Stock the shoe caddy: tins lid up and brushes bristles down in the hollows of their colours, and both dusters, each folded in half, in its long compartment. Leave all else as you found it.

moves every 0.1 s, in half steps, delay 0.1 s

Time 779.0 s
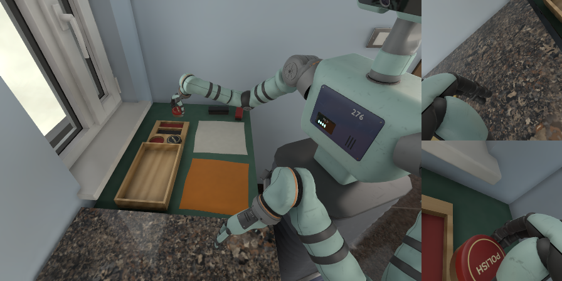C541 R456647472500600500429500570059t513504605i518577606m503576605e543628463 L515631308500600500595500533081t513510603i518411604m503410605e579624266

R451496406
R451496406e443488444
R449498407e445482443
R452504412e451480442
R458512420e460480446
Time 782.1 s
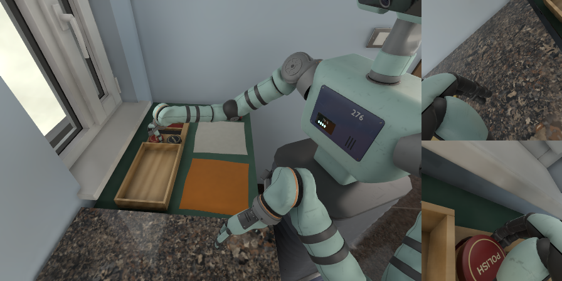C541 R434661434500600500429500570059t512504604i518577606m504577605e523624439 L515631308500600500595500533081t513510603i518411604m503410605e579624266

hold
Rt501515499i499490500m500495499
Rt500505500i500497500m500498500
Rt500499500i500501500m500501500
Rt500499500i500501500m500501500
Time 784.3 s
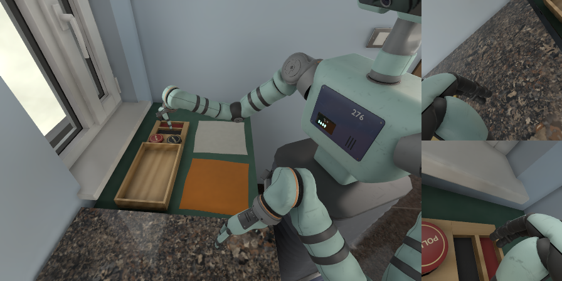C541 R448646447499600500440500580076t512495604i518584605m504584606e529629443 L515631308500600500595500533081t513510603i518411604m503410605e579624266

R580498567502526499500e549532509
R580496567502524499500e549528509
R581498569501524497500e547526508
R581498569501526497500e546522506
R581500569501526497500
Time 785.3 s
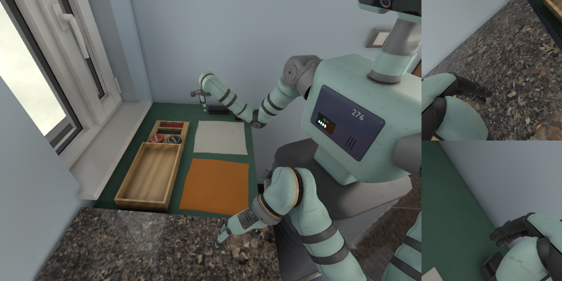C541 R492646485500600499483501599076t512495604i518584605m504584606e556642448 L515631308500600500595500533081t513510603i518411604m503410605e579624266

R578502566502524499500
R573508562502522499500e544502521
R554518545502516499500e545500522
R530526525502510499500e537498515
R513516509e520498508
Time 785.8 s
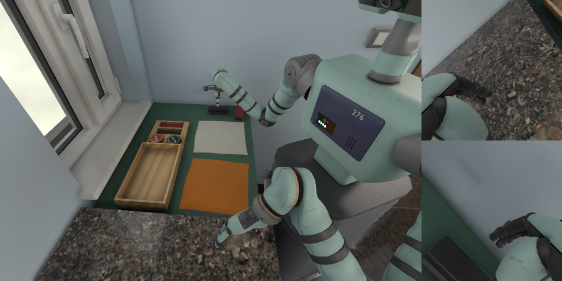C541 R509649500500600500501500600076t512495604i518584605m504584606e568643453 L516631308500600500595500533081t513510603i518411604m503410605e579624266

R504502500
hold
hold
R504506500t500503500i500497500m500498500
R505516502498500501500t500505500i500495500m500496500
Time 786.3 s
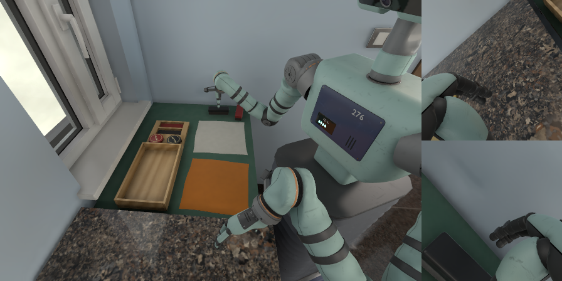C541 R510651501500600501502499600076t512495604i518584605m504584606e571643454 L515631308500600500595500533081t513510603i518411604m503410605e579624266

R503522501m500496500
R502528499t500505500i500496500m500496500
R504532498500498500500t500504500i500496500m500495500
R504532500t500502500i500499500m500499500
R503518501t500509500i500495500m500497499
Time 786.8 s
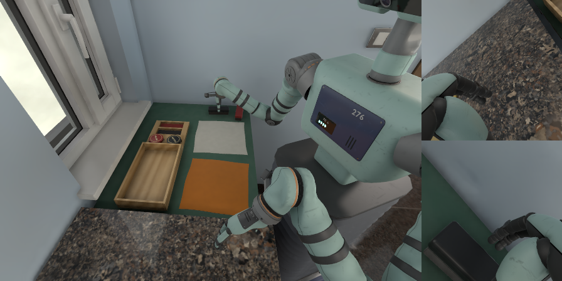C541 R510660501500600500502500600063t513502605i518577606m504578605e575643455 L515631308500600500595500533081t513510603i518411604m503410605e579624266

Rt500502500i500499500m500499500
Rt500508500i500495500m500497500
Rt500497500i500501500m500499500
Rt500501500i500498500m500497500
Rt500504500i500496500m500495500
Rt500504500i500496500
Rt500504500i500496500m500495500
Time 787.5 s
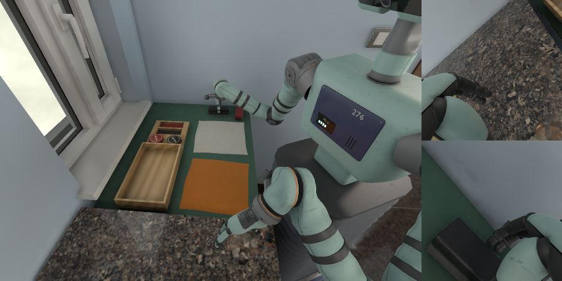C541 R510662501500600500502500600053t513507605i518573606m504574605e577643455 L515631308500600500595500533081t513510603i518411604m503410605e579624266

Rt500504500i500495500m500495500
Rm500495500
Rt500504500i500495500m500495500
Rt500504500i500495500m500495500
Rt500504500i500494500m500495500
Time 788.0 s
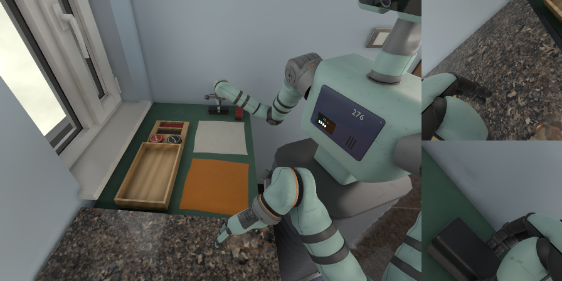C541 R510661501500600500502500600041t513513605i518566606m504566605e577643455 L515631308500600500595500533081t513510603i518411604m503410605e579624266

Rt500499500i500499500m500495500
Rt500504499i500497499m500499499
Rt501512498i500493499m500498499
Rt502520496i500489498m500496499
Rt502520496i500488498m500495499
R502494499t501520496i499486497m500493499
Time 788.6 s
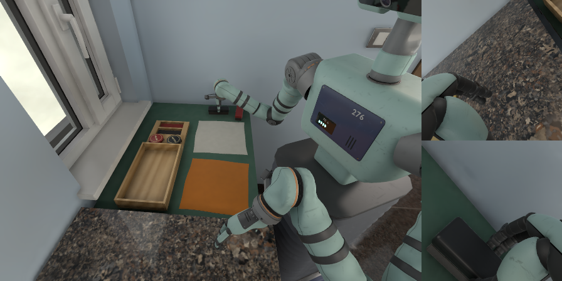C541 R510662501500600500502500600035t513515604i518563605m504563605e577643455 L515631308500600500595500533081t513510603i518411604m503410605e579624266

R502476499m500492498e492500502
R501456497e479500497
R493438490m500493498e454502485
R480428483e432502476
R458444465500502500500e420498469
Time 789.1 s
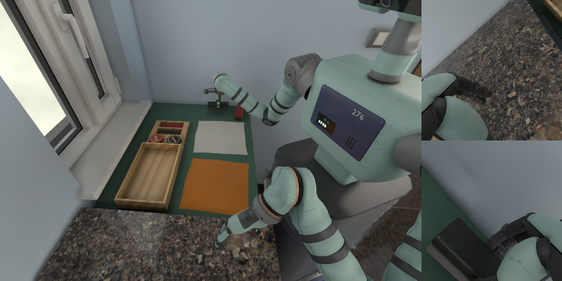C541 R509651500500600499502501600034t512515604i517562605m504563605e572643454 L515631308500600500595500533081t513510603i518411604m503410605e579624266

R437466449e419496462
R426482441502502499500e424492460
R422492438e431488461
R422496438500502500500e437484464
R424498437e440482465
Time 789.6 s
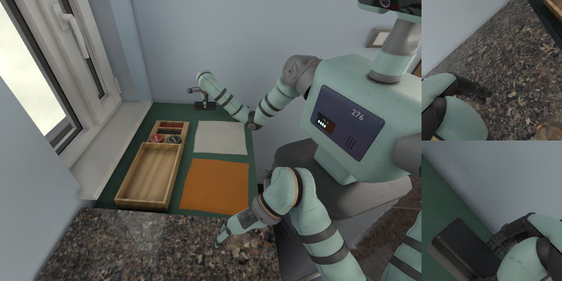C541 R490645486500600500503500600034t512515604i517562605m504563605e551642444 L515631308500600500595500533081t513510603i518411604m503410605e579624266

R424496437498502501500e440478465
R422496438
R422496438501502502500
R422496438501502502500
R423496440e443460475
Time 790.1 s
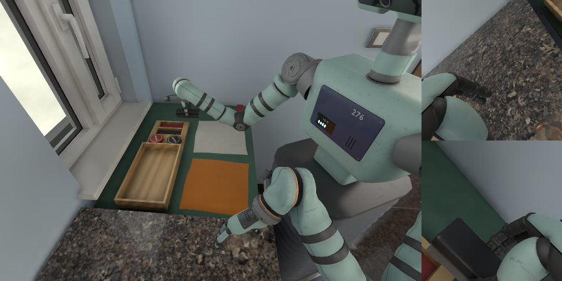C541 R467646469501600500506500600034t512515604i517562605m504563605e534635434 L515631308500600500595500533081t513510603i518411604m503410605e579624266

R425496439e445456480
R429506442499502503500e450454480
R437516451e457456486
R462528468e473472496
R484534486498500501500e490490503
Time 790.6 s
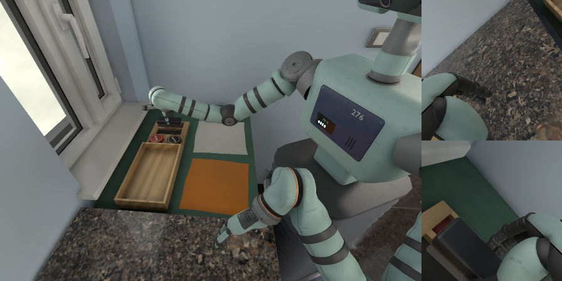C541 R447649454501600500507500600034t512515604i517562605m504563605e519623428 L515631307500600500595500533081t513510603i518411604m503410605e579624266

R498520496
hold
hold
hold
R501510497
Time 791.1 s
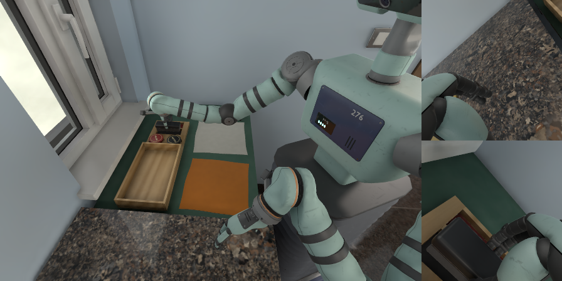C541 R446653453500600500507500600034t512515604i517562605m504563605e519622428 L515631308500600500595500533081t513510603i518411604m503410605e579624266

R501522497500502500500
R502524499
R502520499
R504510498
hold
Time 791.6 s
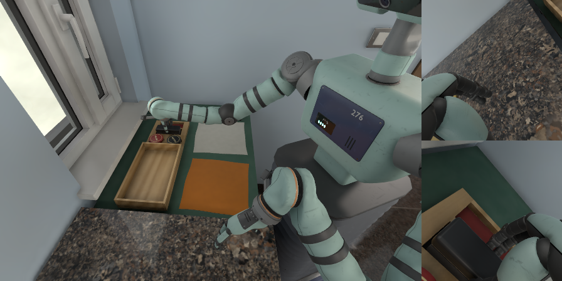C541 R446659452501600500508500600034t512515604i517562605m504563605e519622429 L515631308500600500595500533081t513510603i518411604m503410605e579624266

hold
R503496501
Rt501515497i500490498m500495499
Rt500505499i500497499m500498499
Rt500499500i500501500m500501500
Rt500499500i500501500m500501500
Rt500498500i500502500m500502500
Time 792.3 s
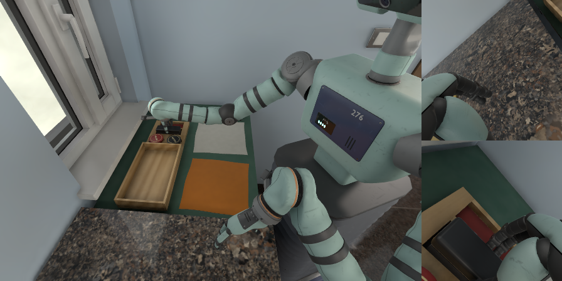C541 R446659452500600499508500600037t512513604i518563605m504564605e519622429 L515631308500600500595500533081t513510603i518411604m503410605e579624266

Rt500498500i500502500m500503500
Rt500495500i500506500m500506500
Rt500491500i500511500m500510500
Rm500509500
hold
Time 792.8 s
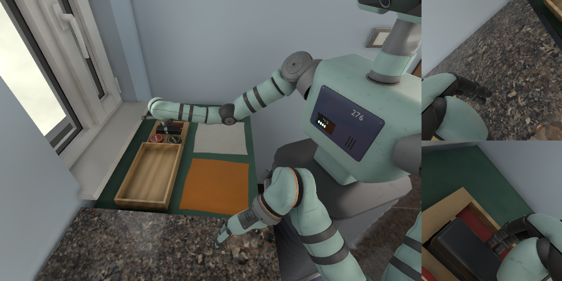C541 R446659452500600499508500600052t512507605i518572606m504571605e519622429 L515631308500600500595500533081t513510603i518411604m503410605e579624266

hold
Rt501499500
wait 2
R502492499
R504474500
R510454502501496502500
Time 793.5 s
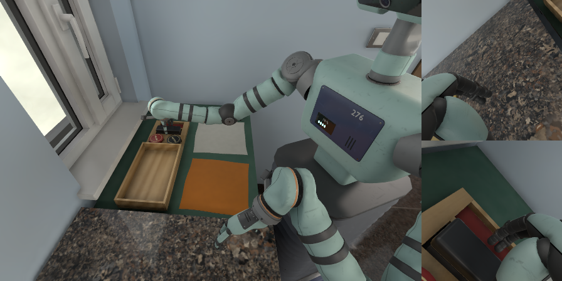C541 R446658452500600499508500600060t513503605i518575605m503575605e519622429 L515631308500600500595500533081t513510603i518411604m503410605e579624266

R530440512501486502500
R557440525499476503500e546544520
R580460536500466504500e572560540
R593484543500460504500e592562555
R599496547500458504500e602554565
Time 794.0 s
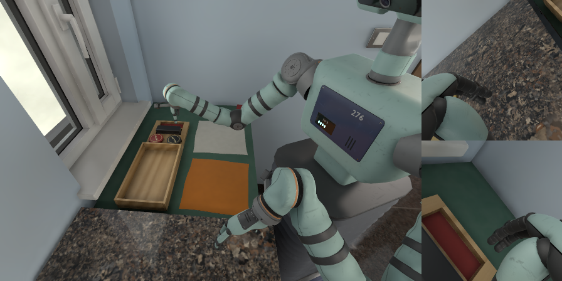C541 R459646458497600499487500599060t513503605i518575605m504575605e529632433 L515631307500600500595500533081t513510603i518411604m503410605e579624266

R599498547500458504500e607542572
R598498545499458503500e613528573
R596498544497458504500e619512577
R596498544497458504500e628496582
R598498545496458502500
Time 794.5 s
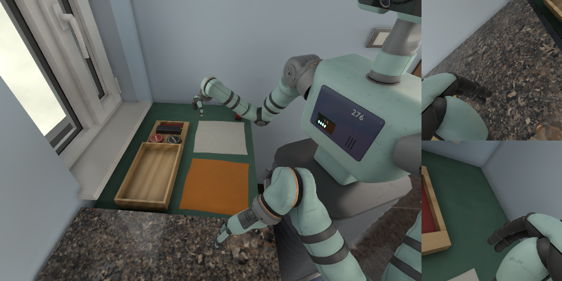C541 R486646471493600496449500586060t513503605i518575605m504575605e561642452 L515631308500600500595500533081t513510603i518411604m503410605e579624266

R598498545496456502500
R598498545496456504500
R597496543496458504500
R596496544495458503500
R596498544496458502500
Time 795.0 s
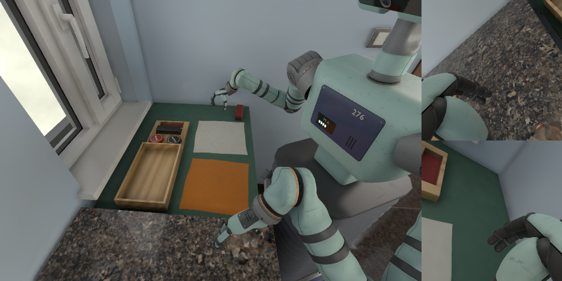C541 R512646483493599490419500558060t513503605i518575605m504575605e599633467 L516631308500600500595500533081t513510603i518411604m503410605e579624266

R596498544496458502500e598452491
R594502545495460503500e581458487
R588508541496462502500e563462487
R563518529498472501500e536482487
R535524516498484501500
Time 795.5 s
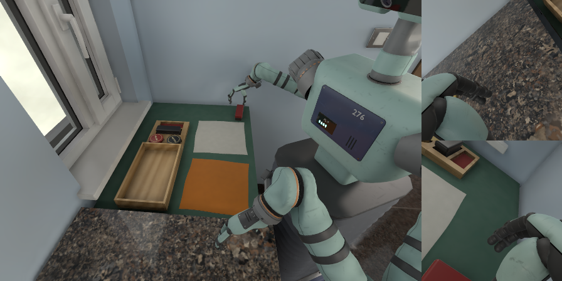C541 R537648494495599484403499524060t513503605i518575605m504575605e624621466 L516631308500600500595500533081t513510603i518411604m503410605e579624266

R514518506
hold
R501498497500498500500
hold
hold
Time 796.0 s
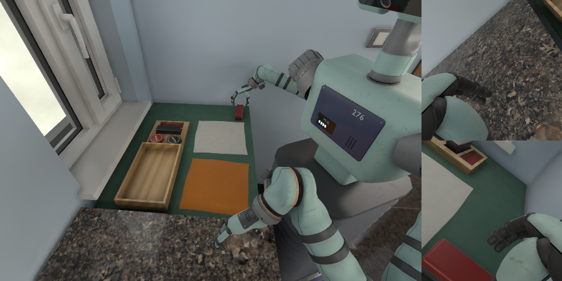C541 R540651496496598483402499519060t513503605i518575605m504575605e626621463 L515631308500600500595500533081t513510603i518411604m503410605e579624266

hold
hold
R499498498
hold
R499498498
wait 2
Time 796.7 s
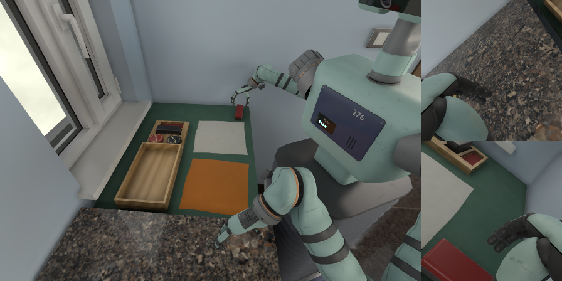C541 R540652495496598483402499519060t513503605i518575605m504575605e626621464 L516631308500600500595500533081t513510603i518411604m503410605e579624266

hold
R504516498501500497500
R504536498
R504540498
R502536499
R502520499
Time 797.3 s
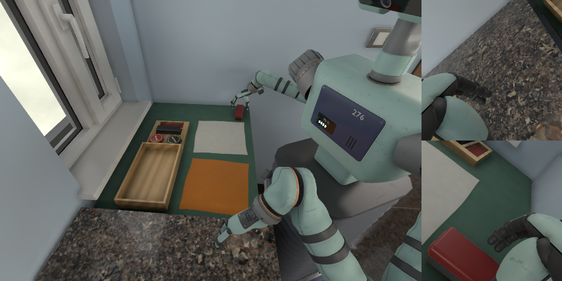C541 R540659495497599483402500519060t513503605i518575605m504575605e625624461 L516631308500600500595500533081t513510603i518411604m503410605e579624266

hold
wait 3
Rt500505500i500496500m500495500
hold
Rt500505500i500496500m500495500
Rt500505500i500495500m500495500
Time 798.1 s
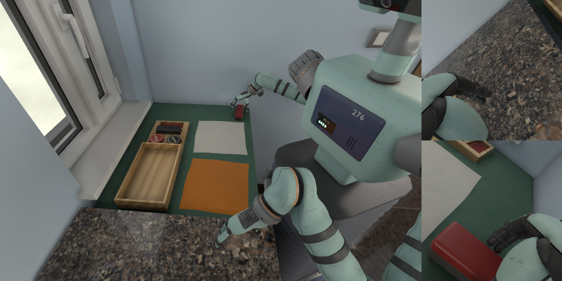C541 R540661495497599483402500519054t513506605i518573605m504572605e624625460 L516631308500600500595500533081t513510603i518411604m503410605e579624266

Rt500504500m500495500
Rt500504500i500495500m500495500
Rt500504500i500495500m500495500
Rt500504500i500495500m500495500
Rt500504500i500495500m500495500
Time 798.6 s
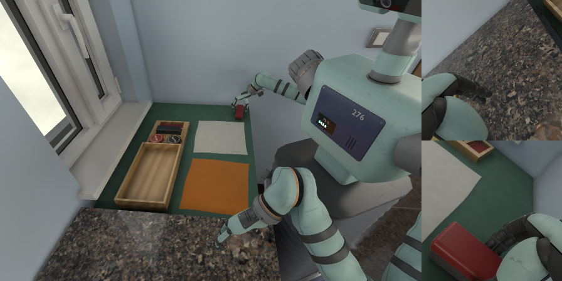C541 R540661495497599483402500519042t513512605i518566605m504566605e624625460 L516631308500600500595500533081t513510603i518411604m503410605e579624266

Rt500504500i500495500m500497500
Rt499500500i500499500m500499500
Rt500507499i500496499m500497499
Rt501515497i500492498m500495498
Rt501521496i500488498m500493498
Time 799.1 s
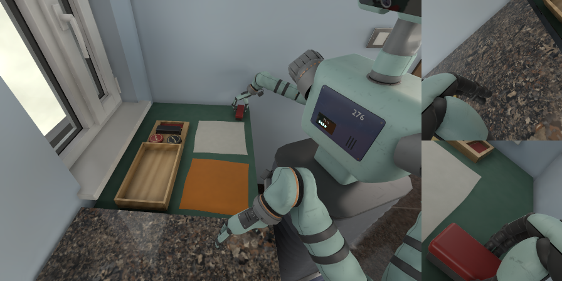C541 R540661495497599483402500519037t513513605i518563606m504563606e624625460 L516631308500600500595500533081t513510603i518411604m503410605e579624266

R501486497i500489498
R501466497t501520496i500487497m500492498e504488512
R494444496500504500500e504480521
R481428494500510500500i499487497e501472533
R458434487500520500500e485482537
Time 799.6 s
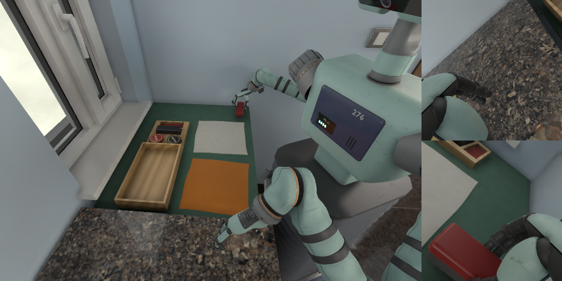C541 R539655495497599483402500520034t513515605i518562605m503562605e625623462 L516631308500600500595500533081t513510603i518411604m503410605e579624266

R428458478500532500500e458506532
R409480470500540500500e433526527
R401492467498544501500e414538520
R401496467498546501500e401542516
R401498467500548500500e390540508
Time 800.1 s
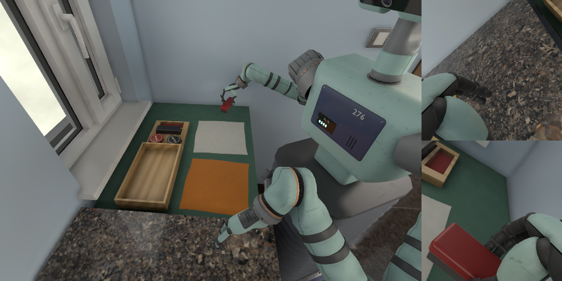C541 R519645489493599485413501549034t513514605i517562605m503562605e611625471 L516631308500600500595500533081t513510603i518411604m503410605e579624266

R402496469501546502500e380538497
R402496469501546502500e371536484
R403496466500546500500e366532469
R403496466500546500500
R403496466500546500500
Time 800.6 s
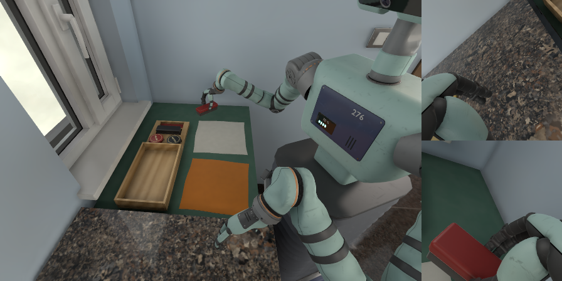C541 R491645481487599490443501582034t513514605i517562605m503562605e577635469 L515631308500600500595500533081t513510603i518411604m503410605e579624266

R403498466500546500500
R403498466500544500500
R402498464500544500500e382476434
R404502465500544500500e390462441
R412512468501542502500e403454445
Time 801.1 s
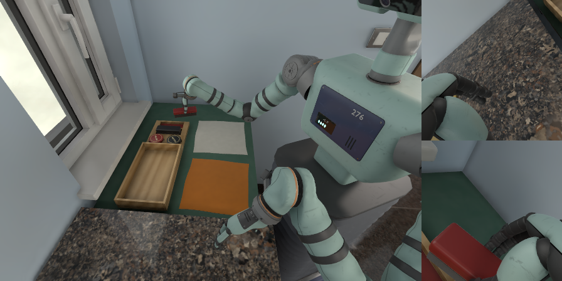C541 R463645473484599496483501599034t513514605i517562605m503562605e542635451 L515631308500600500595500533081t513510603i518411604m503410605e579624266

R434524475501532502500e431458461
R463536485500518500500e466476481
R487532493
R500516496
R504502498
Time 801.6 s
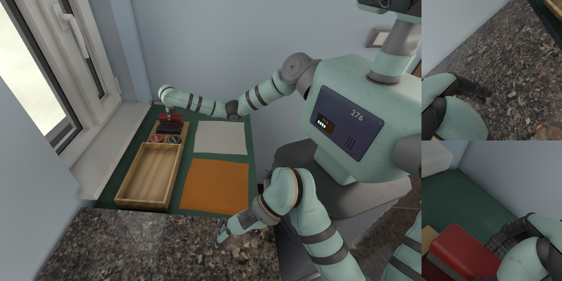C541 R447652468484599502508500600034t513514605i517562605m503562605e526626442 L515631308500600500595500532081t513510603i518411604m503410605e579624266

hold
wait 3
R504496498
hold
hold
R503508496
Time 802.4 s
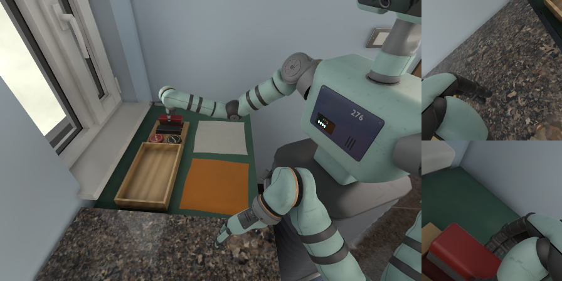C541 R447653468483599501508500600034t513514605i517562605m503562605e526627442 L515631308500600500595500533081t513510603i518411604m503410605e579624266

R504520496
R504522496500502500500
R504520498
R502510499
hold
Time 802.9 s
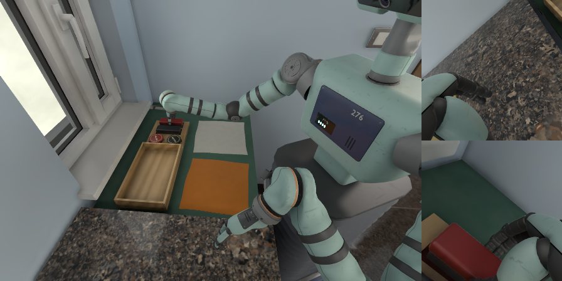C541 R447658467483599501509500600034t513514605i517562605m503562605e527627442 L515631308500600500595500533081t513510603i518411604m503410605e579624266

hold
Rt502515497i500491498m500494499
Rt501505500i500497500m500498500
Rt500499500i500501500m500501500
Rt499499500i500501500
Rt499499500i500502500m500502500
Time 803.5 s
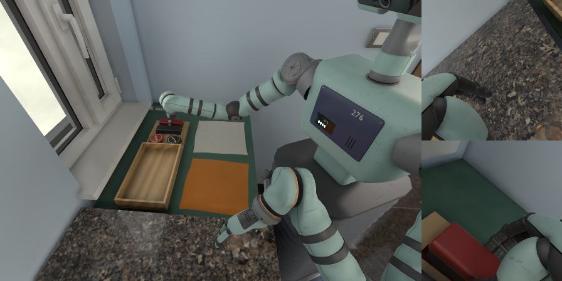C541 R447659467483599501509500600037t513513605i517562605m503562606e527627442 L515631308500600500595500533081t513510603i518411604m503410605e579624266

Rt500498500i500502500m500503500
Rt500495500i500506500m500506500
Rt500496500i500505500
Rt500498500
hold
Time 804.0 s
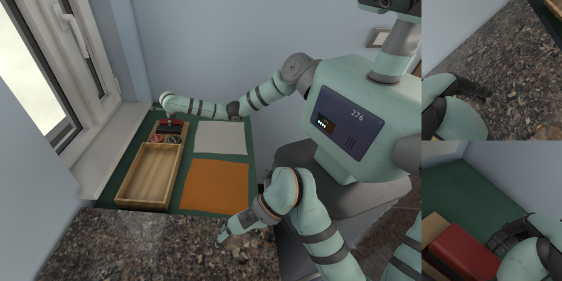C541 R447659467483599501509500600046t513509605i518568605m503568606e527627442 L515631308500600500595500533081t513510603i518411604m503410605e579624266

Rt500501500
R502494499
R502490499
R504474498
R507454496500496500500
R515436486500480500500
